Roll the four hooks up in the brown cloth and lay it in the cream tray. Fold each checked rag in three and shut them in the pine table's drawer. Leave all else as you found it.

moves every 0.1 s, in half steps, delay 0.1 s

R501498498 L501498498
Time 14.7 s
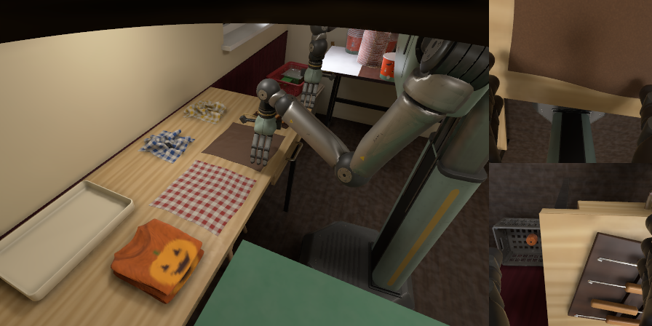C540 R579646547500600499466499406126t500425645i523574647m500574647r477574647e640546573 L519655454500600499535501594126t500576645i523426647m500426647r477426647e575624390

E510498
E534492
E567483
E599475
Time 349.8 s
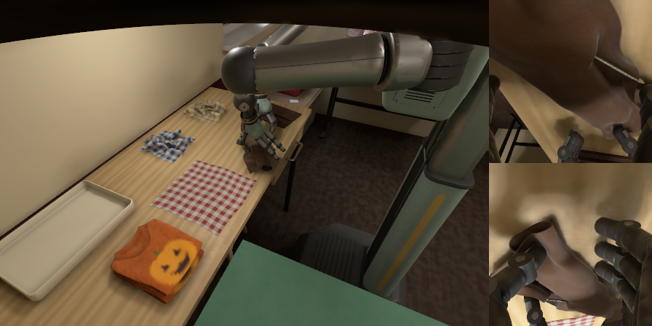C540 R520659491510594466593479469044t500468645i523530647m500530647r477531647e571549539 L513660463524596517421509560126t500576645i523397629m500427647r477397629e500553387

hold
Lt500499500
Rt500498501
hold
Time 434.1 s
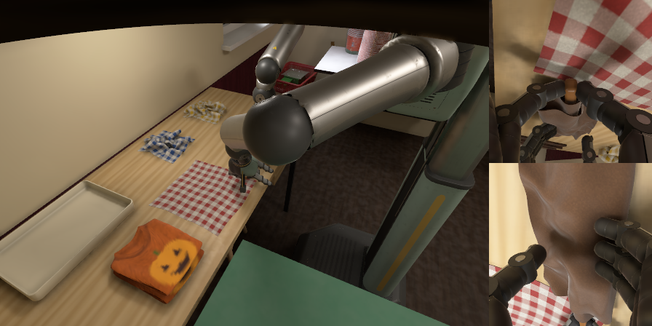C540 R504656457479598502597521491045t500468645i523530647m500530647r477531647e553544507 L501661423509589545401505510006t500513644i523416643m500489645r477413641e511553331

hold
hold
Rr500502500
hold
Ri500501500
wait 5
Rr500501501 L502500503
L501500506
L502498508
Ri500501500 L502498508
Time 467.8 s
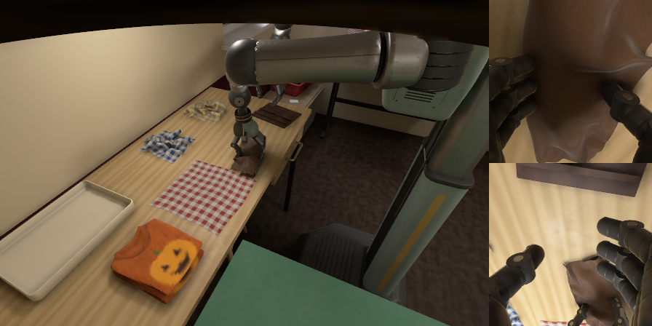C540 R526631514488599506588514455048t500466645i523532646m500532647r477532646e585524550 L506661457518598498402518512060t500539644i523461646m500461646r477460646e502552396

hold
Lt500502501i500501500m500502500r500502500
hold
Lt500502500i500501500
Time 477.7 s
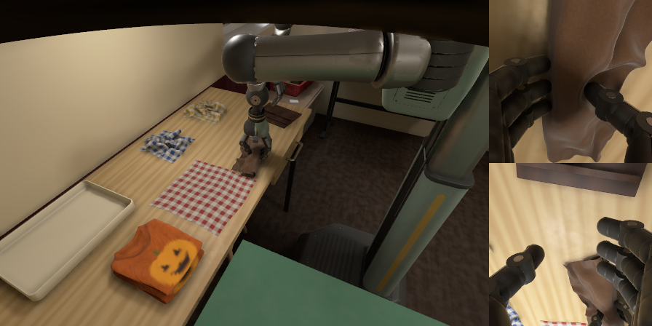C540 R526631514488599506588514455048t500466645i523532646m500532647r477532646e585523549 L511658455501600500401501514027t500521643i523474646m500476646r477476646e500549392

L501498497i500503500r500503500
Lm500502500
hold
Lt500501500
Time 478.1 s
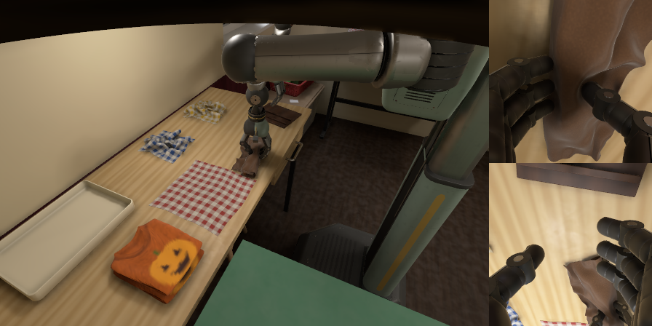C540 R526631514488599506588514455048t500466645i523532646m500532647r477532646e585523549 L511658454501600500401501514023t500519643i523476646m500478646r477478646e500549392

Lt500501501
Lt500502501i500500501r500499501
L502498499t500504501i500499501m500498501r500498501
Lt500507501i500497501m500496501r500496501
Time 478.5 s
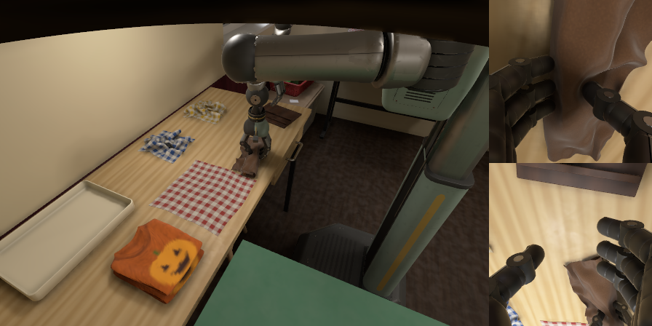C540 R526631514488599506588514455048t500466645i523532646m500532647r477532646e585523549 L511658454501600500401501514024t500520644i523477646m500478646r477478646e500549392

Lt500507501m500496501r500496500
hold
Lm500498500
Lt500502500
hold
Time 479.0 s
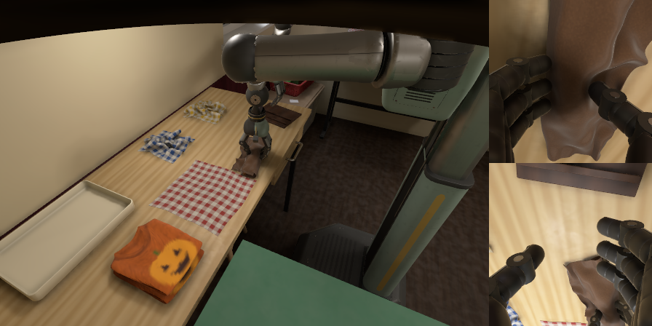C540 R526631514488599506588514455048t500466645i523532646m500532647r477532646e585523549 L511658455501600500401501514036t500527645i523474647m500474647r477474647e500549392

Lt500503500i500498500m500498500r500498500
L502496499t500503500i500497500m500497500r500497500
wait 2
Lt500502500i500498500m500498500r500498500
Lt500503500i500497500m500497500r500497500
Lt500503500
hold
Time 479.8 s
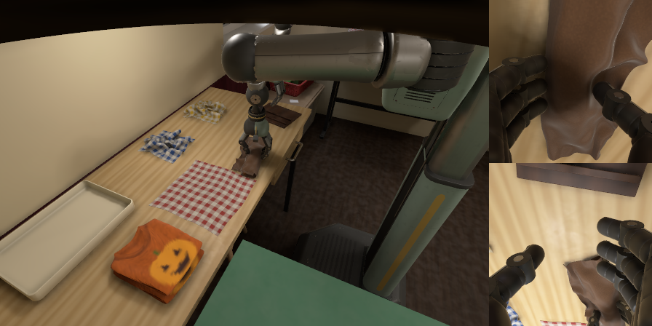C540 R526631514488599506588514455048t500466645i523532646m500532647r477532646e585523549 L511658455501600500401501514045t500532645i523469647m500469647r477469647e500548392

hold
hold
Lt500503500i500497500m500498500r500497500
L501496497m500497500
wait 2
Lt500503500i500498500m500498500r500498500
L501498495i500497500m500498500r500498500
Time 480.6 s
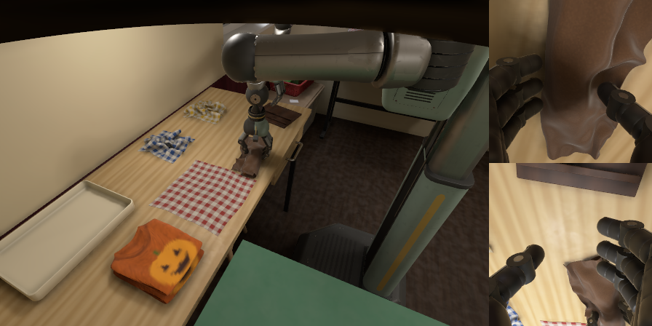C540 R526631514488599506588514455048t500466645i523532646m500532647r477532646e585523549 L511657454501600500401501514051t500535645i523466647m500466647r477466647e500548392

L500498493500502500500t500503500m500498500r500497500
L500498493t500504500i500496500m500497500r500497500
L500498493500502500500t500503500i500498500
L499498491t500504500i500496500m500496500r500496500
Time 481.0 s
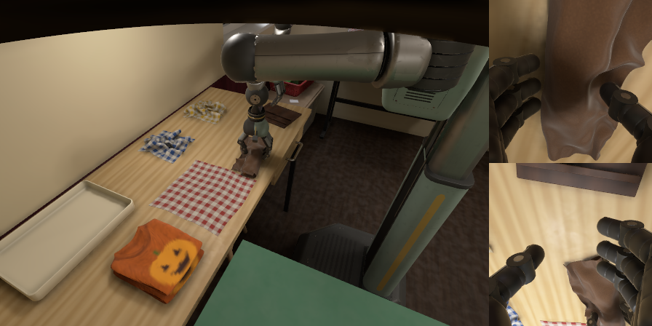C540 R526631514488599506588514455048t500466645i523532646m500532647r477532646e585523549 L510657453501600500401501515055t500537645i523464647m500464647r477464647e500548391

L500498493
Lm500497500
hold
hold
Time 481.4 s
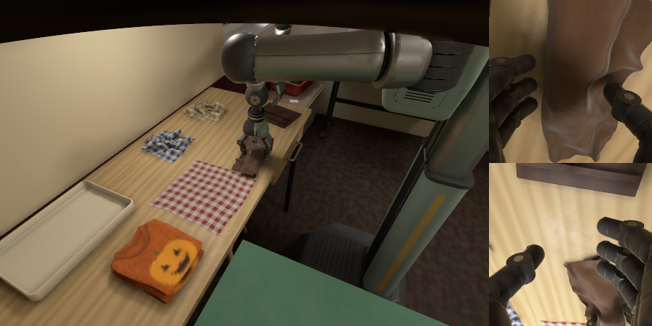C540 R526631514488599506588514455048t500466645i523532646m500532647r477532646e585523549 L510657452501600500401501516063t500541645i523460647m500460647r477460646e500548390

L502502499
L503508498
L503510498
L502510499
L502510499
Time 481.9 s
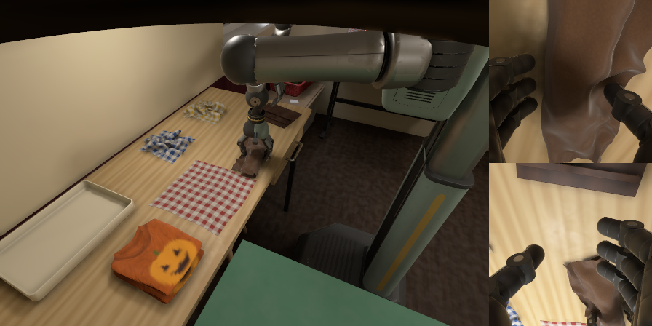C540 R526631514488599506588514455048t500466645i523532646m500532647r477532646e585523549 L510659452502600500401501516063t500541645i523460647m500460647r477460646e500549390

L502510499
L502510499
L502510499
L502506499
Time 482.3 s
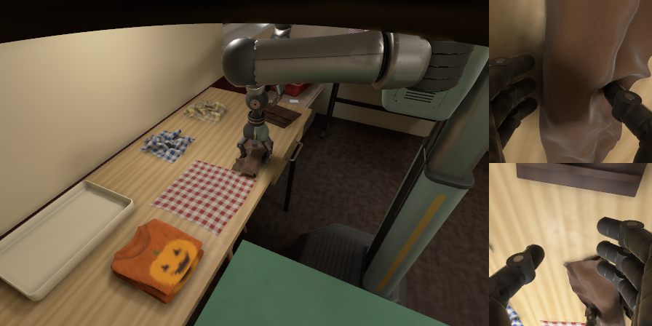C540 R526631514488599506588514455048t500466645i523532646m500532647r477532646e585523549 L511662452502600500401502516063t500541645i523460647m500460647r477460646e500551391

L502502499
L502502499499500498500
L502502499t500499500
Li500501500m500501500r500501500
